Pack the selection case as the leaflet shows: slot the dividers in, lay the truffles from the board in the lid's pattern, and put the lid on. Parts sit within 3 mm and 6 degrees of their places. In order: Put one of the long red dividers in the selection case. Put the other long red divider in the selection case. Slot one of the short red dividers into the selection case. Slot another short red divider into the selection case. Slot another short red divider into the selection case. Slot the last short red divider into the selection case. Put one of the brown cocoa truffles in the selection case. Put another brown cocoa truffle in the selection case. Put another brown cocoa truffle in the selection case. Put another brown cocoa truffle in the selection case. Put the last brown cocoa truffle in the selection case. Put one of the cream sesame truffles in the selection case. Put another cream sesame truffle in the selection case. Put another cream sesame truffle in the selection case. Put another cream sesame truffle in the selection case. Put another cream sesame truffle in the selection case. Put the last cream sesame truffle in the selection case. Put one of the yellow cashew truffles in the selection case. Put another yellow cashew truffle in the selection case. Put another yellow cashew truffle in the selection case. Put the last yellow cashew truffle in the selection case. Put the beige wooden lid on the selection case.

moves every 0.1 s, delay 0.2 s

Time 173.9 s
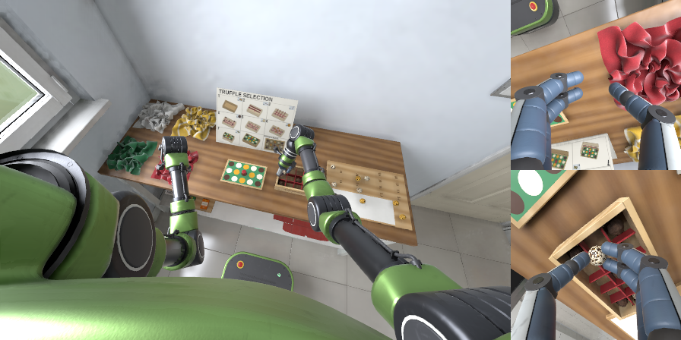C561 R538704362503600502570497571014t500485645i512515646m488515646e555633287 L418689358500600500419500559032t500525645i512476646m488476647e449653265

hold
hold
R500507498
R501514498
R501518498
R501517498t500505498i500495498m500495498
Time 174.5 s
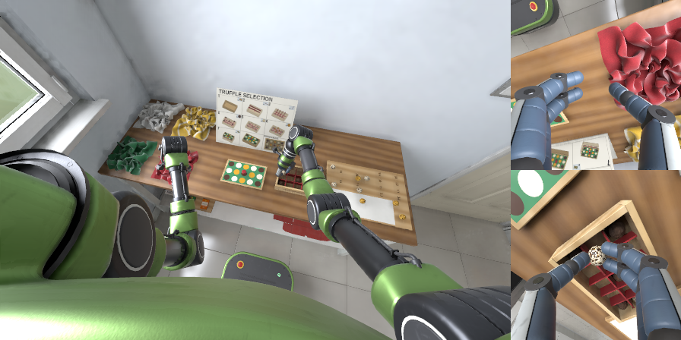C561 R538706362502600502570497572014t500485645i512515646m488515646e555632288 L418689359500600500419500559032t500525645i512476646m488476647e449653265

R501511498t500502500i500498500m500498500
Rt500499500i500501500m500501500
Rt500498500i500502500m500502500
Rt500497500i500503500m500503500
hold
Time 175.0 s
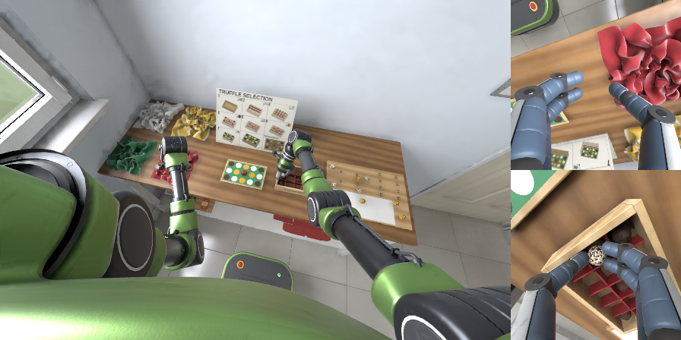C561 R538712362502600502570497572016t500483645i512516646m488517647e555630290 L418689359500600500419500559032t500525645i512476646m488476647e449653265

R500500499t500498500
Rt500498500
hold
Rt500498500
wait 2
R500491499t500497501
R503483498t500493501i500504500m500504500
R515475496500505500500t500492501
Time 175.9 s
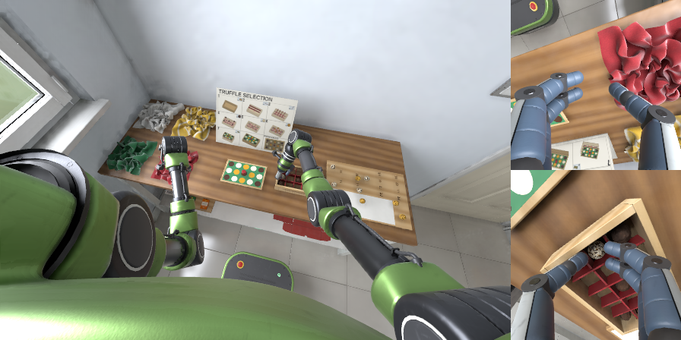C561 R538712362502600502570497572020t500482644i512519646m488519647e554630290 L417689359500600500419500559032t500525645i512476646m488476647e449653265

R531474493500511500500t500496500i500504500
R547481490500516501500t500499500m500502500
R558489487500520501500t500501500 L501499499
R564496486499522501500
R566499486499523500500
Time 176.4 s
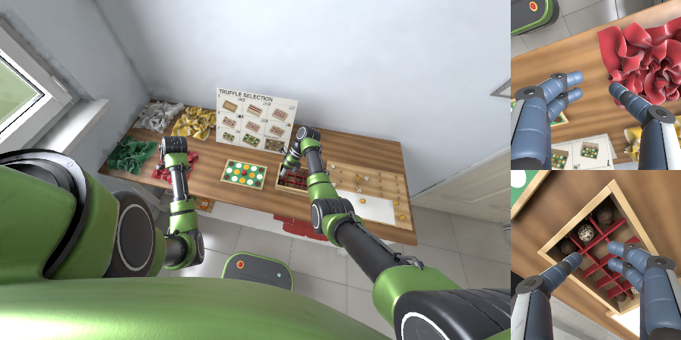C561 R546703360502600502576497565031t500475645i512523647m488523647e559635284 L418689359500600500419500559032t500525645i512476646m488476647e450653265

R566500486499522500500
R565499486500522500500
R565499486500523500500
R565499487500523500500
R566500487500523500500
